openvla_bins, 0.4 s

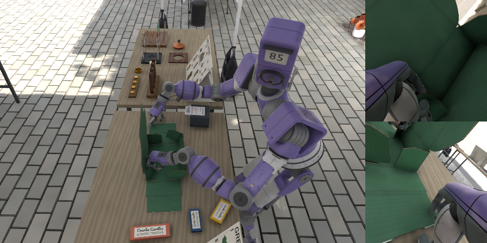R -150 13 1627, -7 78 62, -65 44 -62, 28, tips 16 17 107, 16 77 107, 6 43 75, -10 40 66. L -149 221 1339, -42 70 58, 85 53 -3, 0, tips 15 -40 105, 19 -53 108, 7 -46 61, -10 -43 56. Base. Camera 1108, 1 -74 -67

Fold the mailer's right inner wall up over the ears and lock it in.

128 137 124 128 128 128 74 128 128 128 128 128 128 128 128 128 128 128 128 128 128 128 128 128 128 0 128 128 128 128 128 128 128 128 128 128 128 128 128 128 128
